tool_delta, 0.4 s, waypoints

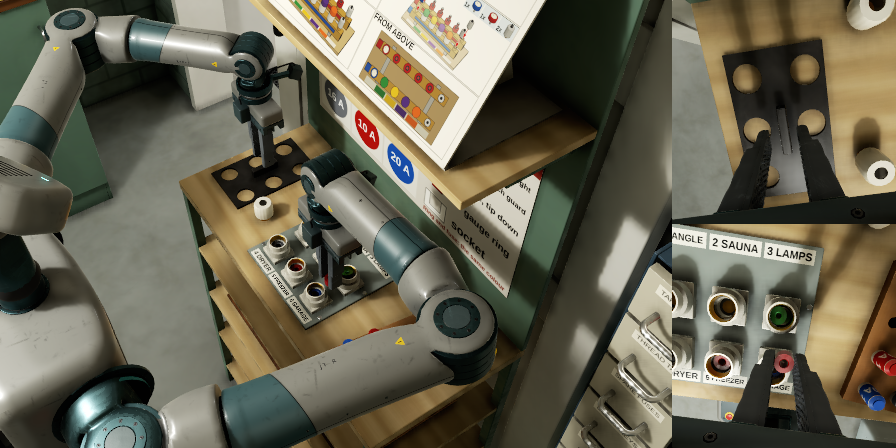R -19 1126 815, 0 100 -1, 55 -1 -84, 21. L -162 1148 1145, 1 100 0, 54 0 -84, 30. Base. Camera 1202, -1 77 64, 100 1 0

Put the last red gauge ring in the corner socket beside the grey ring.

R531400499501501500479 L500500500 B500500500
